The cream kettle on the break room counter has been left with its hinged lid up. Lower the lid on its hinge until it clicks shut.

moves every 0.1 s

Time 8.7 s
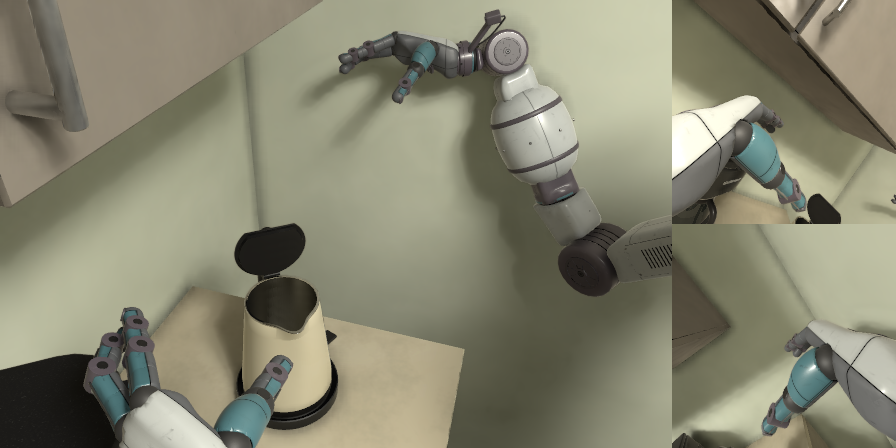C534 R518588499425532442435481574119t521486652i530630654m506630655e630668467 L471596339494516599593537500119t521513652i530370654m506370654e570685258

hold
R497502497500498500500t500503501i500497501m500496500
R491505492501495499500t500507501i500493501m500493500
R483510485502491498500t500510501i500490501m500490500
R477513478502488497500t500511500i500490500m500489500
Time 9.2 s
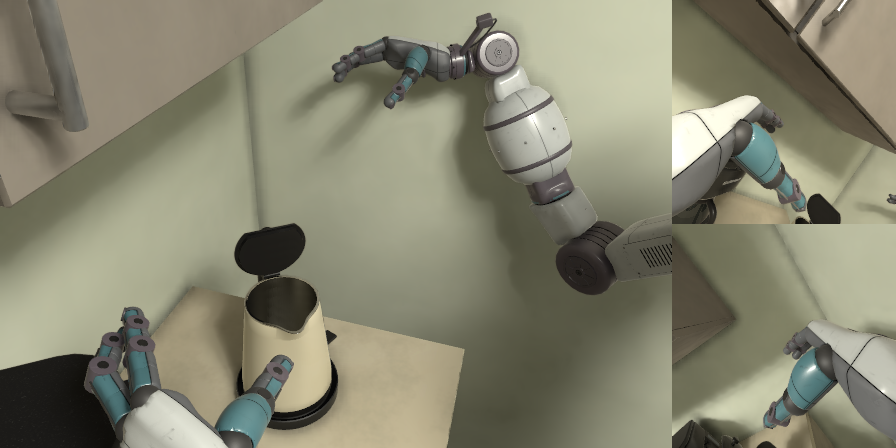C534 R514591494431534436428481567105t522495653i530620655m506622654e629667467 L471596339494516599593537500119t521513652i530370654m506370654e570685258

R472517473502485497500t500510500i500490500m500489500
R470518471503484497500t500510500i500490500m500489500
R469518470503483497500t500511500i500490500m500489500
R469518470503482496500t500511500i500490500m500489500
R469518471503482496500t500511500i500489500m500489500e473485498
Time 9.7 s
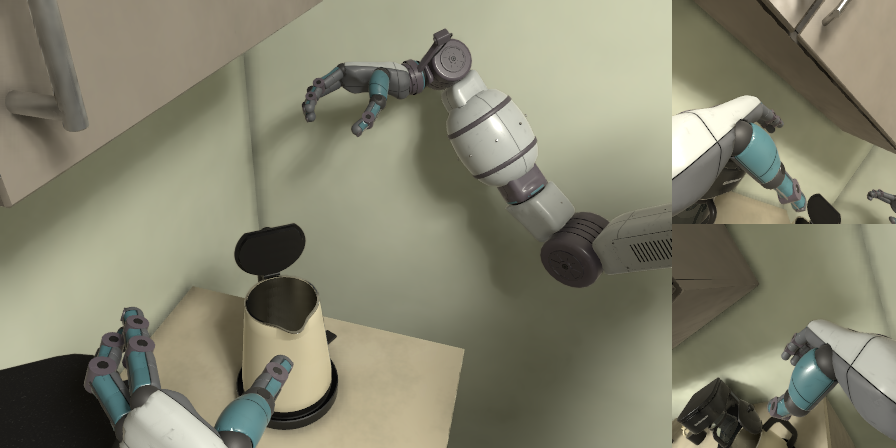C534 R499600478455541420411483542072t521512653i530604655m506604654e620662467 L471596339494516599593537500119t521513652i530370654m506370654e570685258

R470517472504483496500t500511500i500489500m500489500e472483497
R470517472504483496500t500510500i500489500m500489500e473481497
R471515472504483497500t500508500i500495500m500495500e480476507
R472517472503483497500t500502500i500496500m500496500e482473510
R473518473503483496500t500502500e482471511
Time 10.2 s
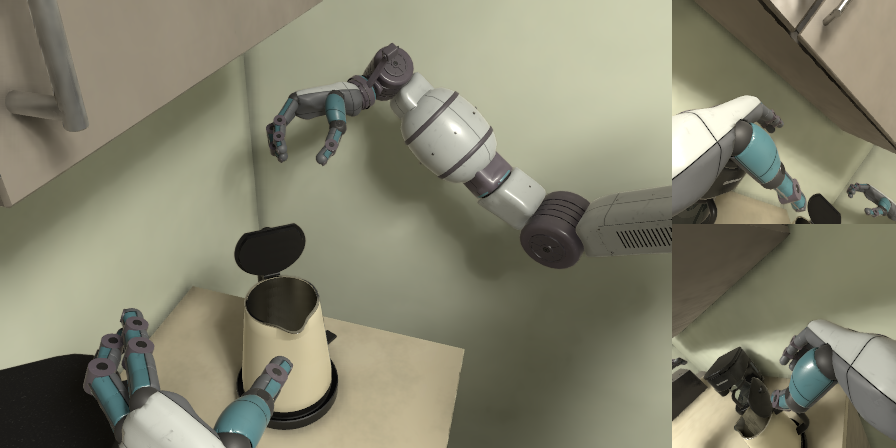C534 R486610463485548414401488511049t521523653i530592655m506592655e607651468 L471596339494516599593537500119t521513652i530370654m506370654e570685258

R473516473503483496500i500496500e476468506
R473517473503483496500t500508499i500493499m500497499
R473517472504483496500t499500500i500500499m500499500
R473515472504483497500t500499500i500502500m500501500
R477514475504484497500t500498500
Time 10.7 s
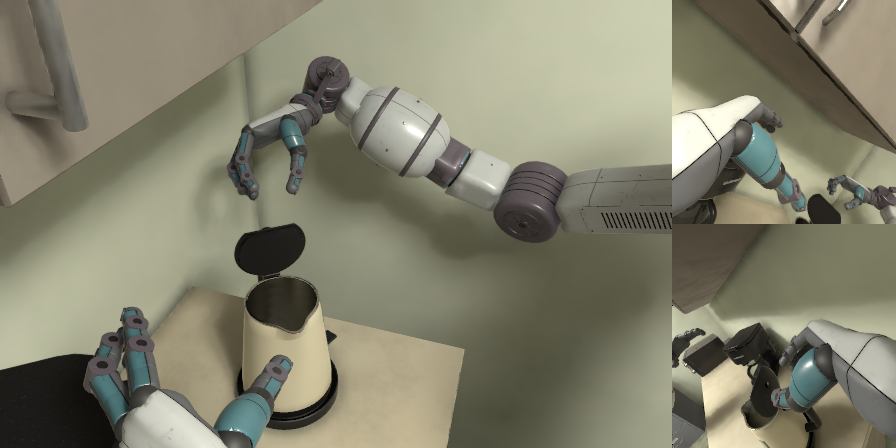C534 R473618449515553416402494479045t521525653i530590654m506591654e591634466 L471596339494516599593537500119t521513652i530370654m506370654e570685258

R482513478503487497500m500501500
R487509484503490498500
R492506489502493499500
R496503494
R499502497501499500500
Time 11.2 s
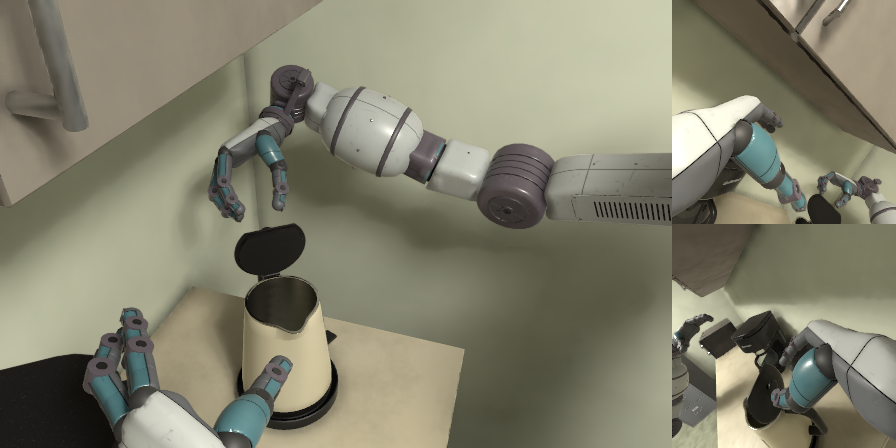C534 R469622443528554421406497466046t521525653i530591655m506591654e580622460 L471596339494516599593537500119t521513652i530370654m506370654e570685258

hold
hold
R500501500i500499500
R501503496t500503500i500496500m500496500
R503505492t500504500i500495500m500495500
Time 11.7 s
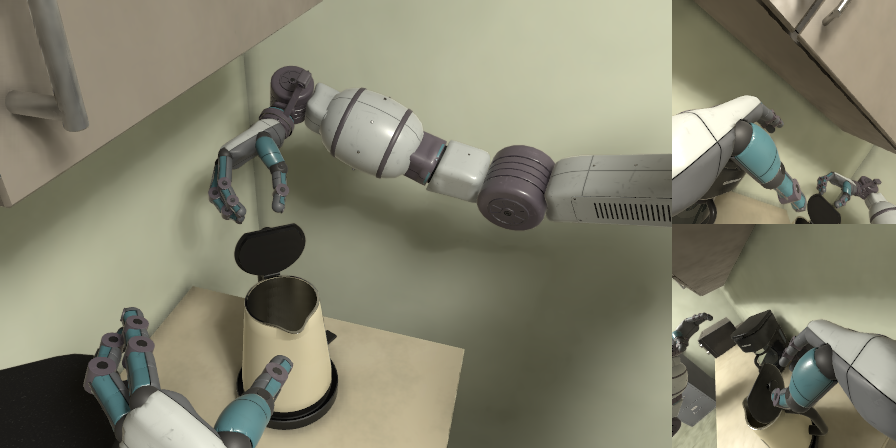C534 R469622442528555421406498465042t521527653i530588655m506589654e580623459 L471596339494516599593537500119t521513652i530370654m506370654e570685258

R504508488i500495500
R505510486t500503500i500494500m500495500
R505510486t500503500i500494500m500495500
R505508487t500503500i500494500m500495500
R503506490t500503500i500494500m500495500
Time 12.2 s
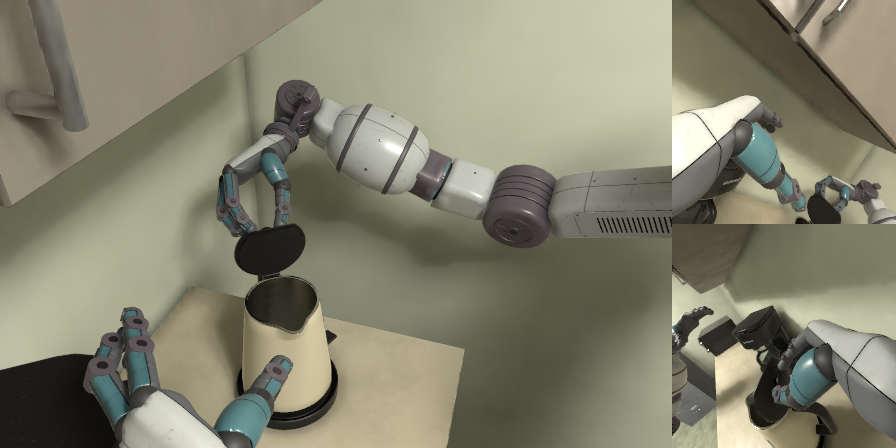C534 R472627435528555421406498465029t522531653i530579655m506582654e583632458 L471596339494516599593537500119t521513652i530370654m506370654e570685258

R502505493t500503500i500494500m500495500
R501503496t500504500i500494500m500495500
R501502498t500504500i500494500m500495500
Rt500499500i500494500m500495500
R500501499i500498499m500495500
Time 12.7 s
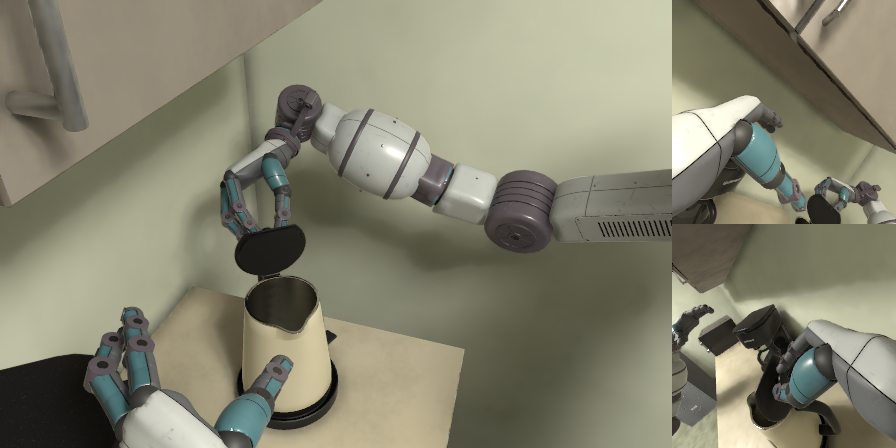C534 R472628434528555421406498466019t522534653i530572656m506574654e584634457 L471596339494516599593537500119t521513652i530370654m506370654e570685258

Ri500499499m500495500
Rm500495500
Rm500495500
Rm500495500
Rt500503500i500499500m500500499
Rt500507499i500496499m500499499
Rt500510498i500494498m500498498
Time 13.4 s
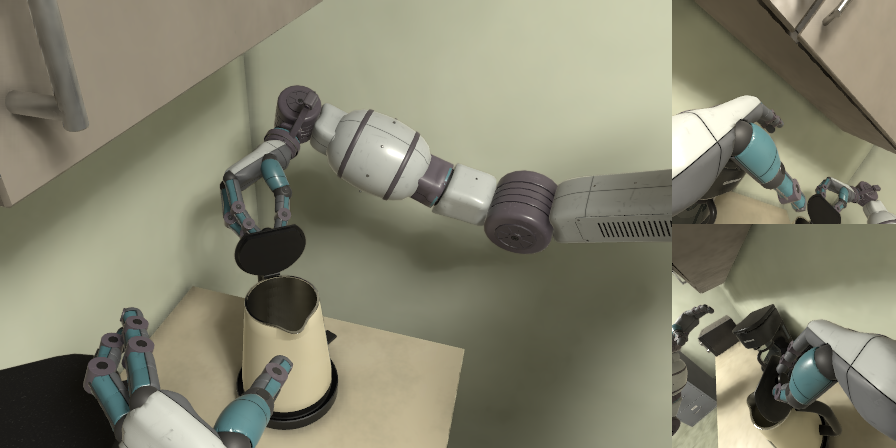C534 R472628433528555421406498465016t522534653i530572655m506568654e584634457 L471596339494516599593537500119t521513652i530370654m506370654e570685258

Rt500510498
Rt500510498i500493498m500496499
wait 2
R502499496502500501500
R504498491505500502500
R506498485509500503500
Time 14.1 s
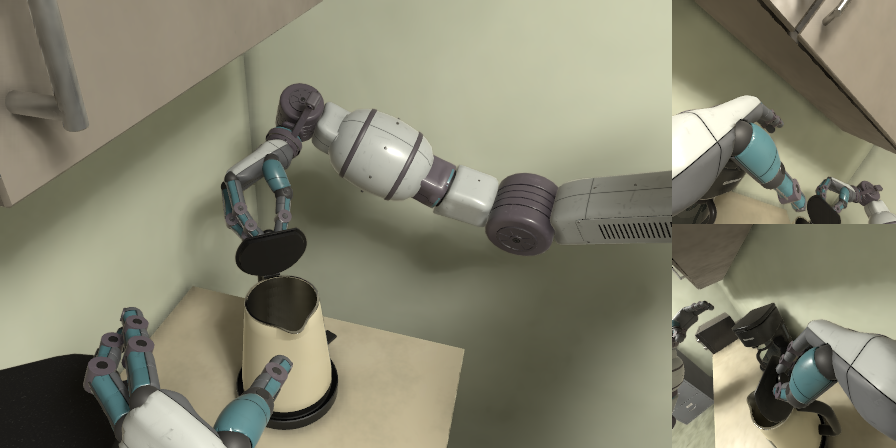C534 R473628431527559424406498465014t522535653i530571655m506567655e585635457 L471596339494516599593537500119t521513652i530370654m506370654e570685258

R507499481511500503500e511506510
R508501478512500504500e514504515
R509503478513500505500e514504513
R509506478513500505500
R508509478513500505500
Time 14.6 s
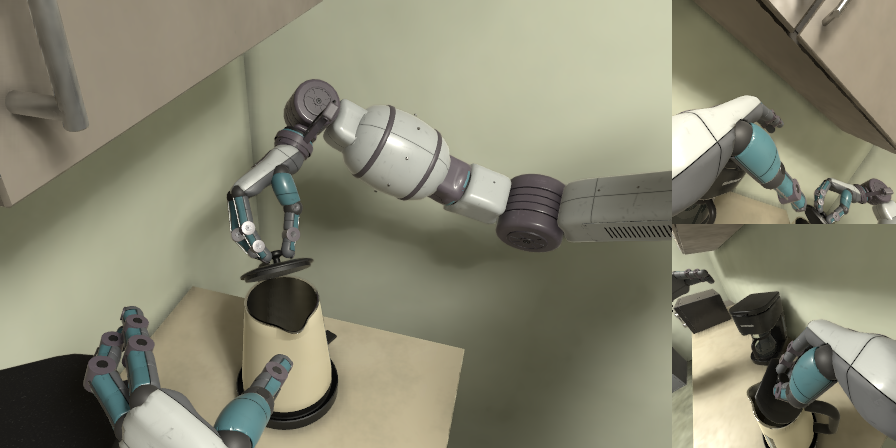C534 R477630421521577440406498465014t521535653i530572655m506567654e591638462 L471596339494516599593537500119t521513652i530370654m506370654e570684258

R507511480512500504500
R507512483511500504500
R505511487510500504500
R504512489509499503500
R503510491508500502500t501507498i499495498m500499499
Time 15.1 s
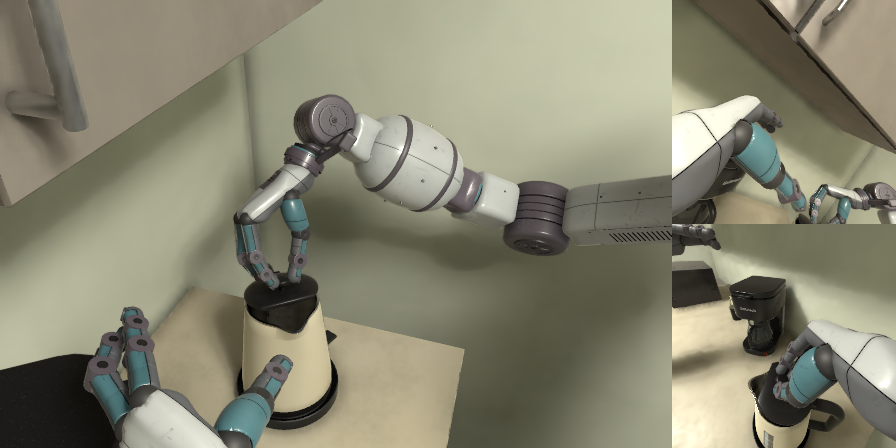C534 R480637414515588456407499464013t521536653i530570654m505567654e594642463 L471596339494516599593537500119t521513652i530370654m506370654e570685258

R503510493506500502500
R502508495504500501500t501506499i499496499
R502507496i500497499
R501506498i500496499
R501507498t501508498
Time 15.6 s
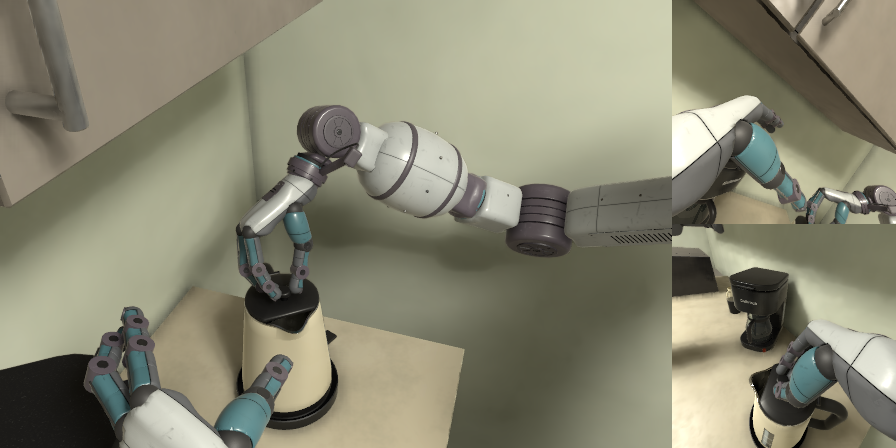C534 R480640413514591460406499465013t522536653i530570654m505567653e595643463 L471596339494516599593537500119t521513652i530370654m506370654e570684258

R501507498i500495498m501498500
R501508498t501509498
Rm501499501
Ri499495498m500499501
Rt500509498m500498500
hold
Rt500507499i500496499
R500504500t500502500i500499500m500499500
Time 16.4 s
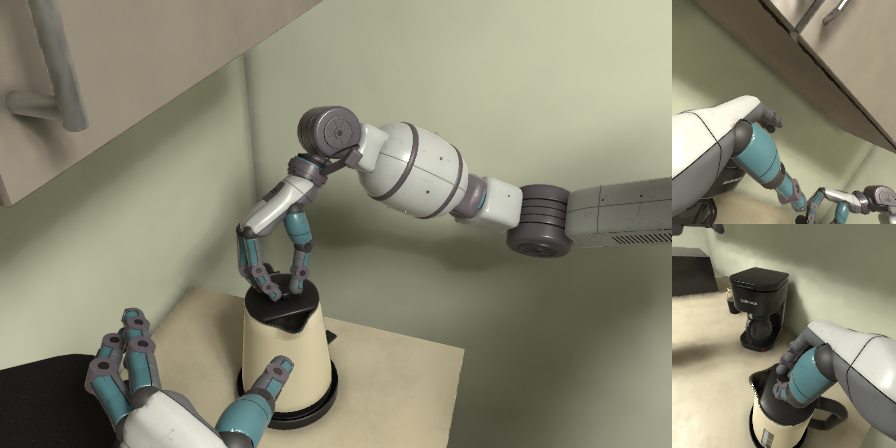C534 R480641413514591461406499465013t522536653i530570654m506567653e595643463 L471596339494516599593537500119t521513652i530370654m506370654e570685258

R500501501t500499500i500501500m500501500
R500500501499500500500
R500498501499501502500t500499500i500501500m500501500
R501494503499502505500t500499500i500501500m500501500e508501507
R503488505499504508500t500497500i500503500m500503500e513501513
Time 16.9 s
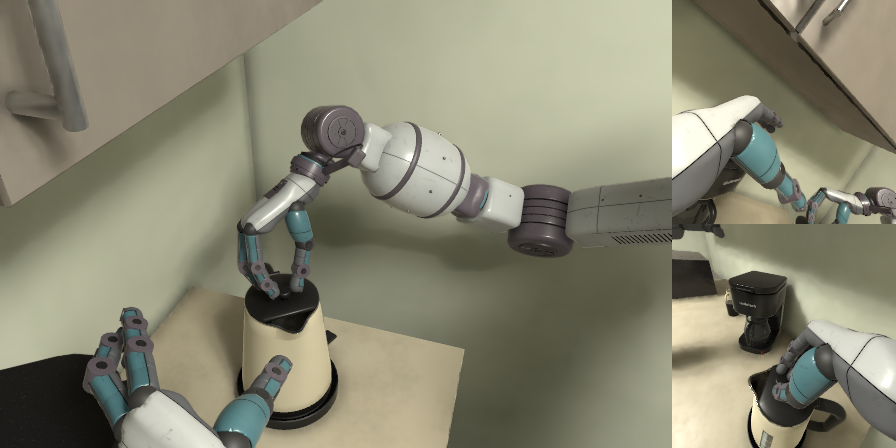C534 R480639414509591460406495466017t522534653i530572654m506569653e597644464 L471596339494516599593537500119t521513652i530370654m506370654e570685258

R508482506499505511500t500494500i500509500m500509501e520507514
R514478505499506514500t500492500i500513500m500516501
R523474504498507517500t500490500i500515500m500516501
R530472502498508517500t500490500i500514501m500516501
R535473500498508516500t500489500i500512500m500513500
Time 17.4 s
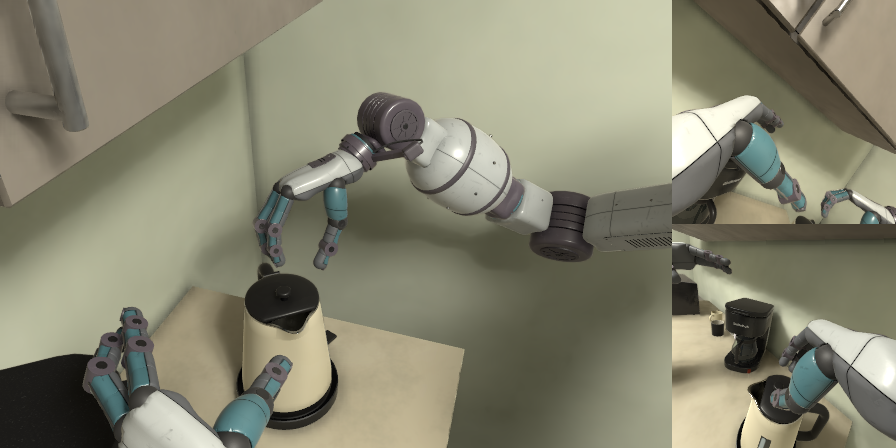C534 R489626415480589458407469478050t522521653i530591655m506590655e611651471 L471596339494516599593537500119t521513652i530370654m506370654e570685258

R535475498498506514500t500489500i500511500m500512500
R528483497498504510500t500488500i500511500m500512500
R519489498498503506500t500488500i500511500m500511500
R508495498499501503500t500489500i500511500m500511500
R502499499t500489500i500511500m500511500
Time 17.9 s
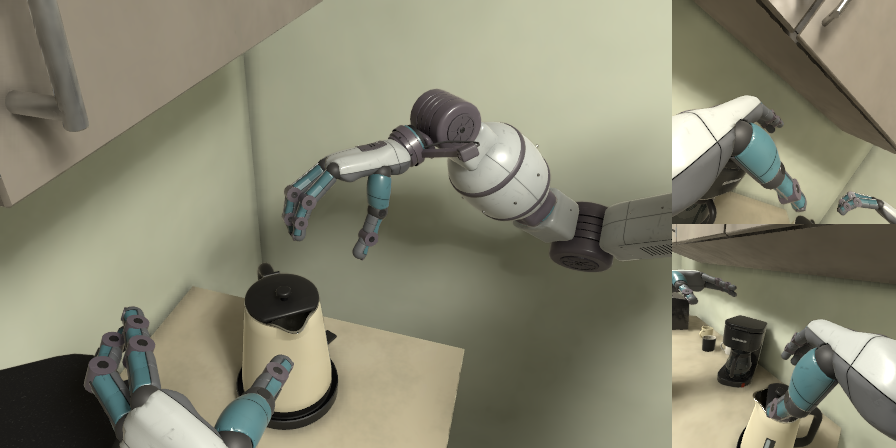C534 R499619414465584458412455485085t522503653i530609655m506608654e623658472 L471596339494516599593537500119t521513652i530370654m506370654e570685258

Rt500489500i500511500m500511500
Rt500489500i500511500m500511500
Rt500490499i500509500m500511500
Rt500493498i500510499m500511500
Rt500496499i500508499m500509500
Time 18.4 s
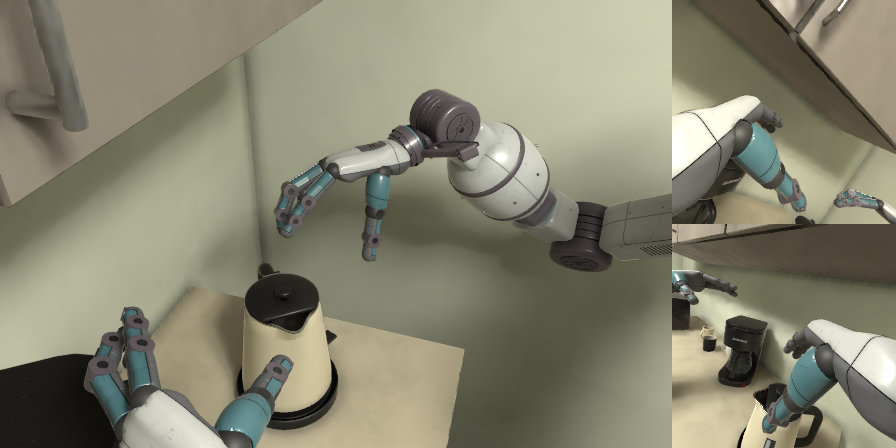C534 R499619414465584458412456485118t522488652i530626654m505626655e623658472 L471596339494516599593537500119t521513652i530370654m506370654e570685258

hold
hold
hold
hold
hold
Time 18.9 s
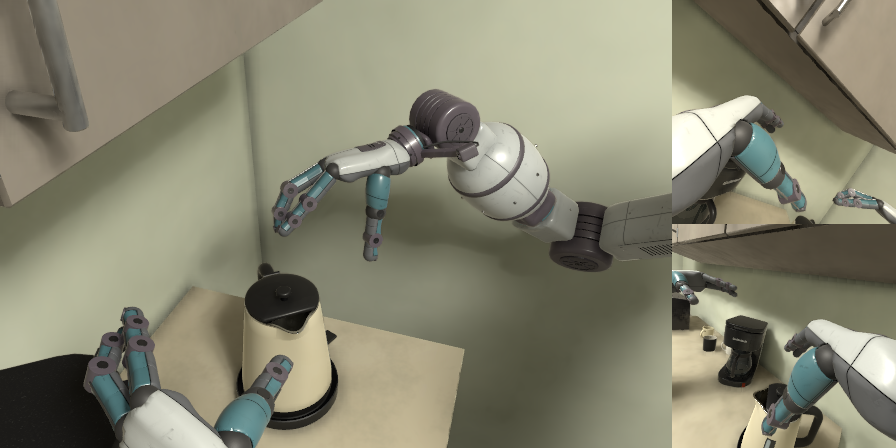C534 R499619414465584458412456485119t521486652i530629654m505630655e623658472 L471596339494516599593537500119t521513652i530370654m506370654e570685258

hold
hold
hold
hold
hold
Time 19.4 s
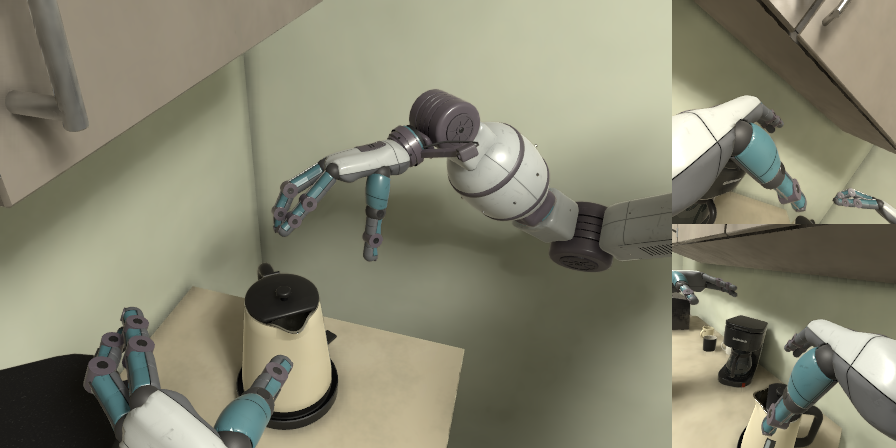C534 R499619414465584458412456485119t521486652i530629654m505630655e623658472 L471596339494516599593537500119t521513652i530370654m506370654e570685258

done
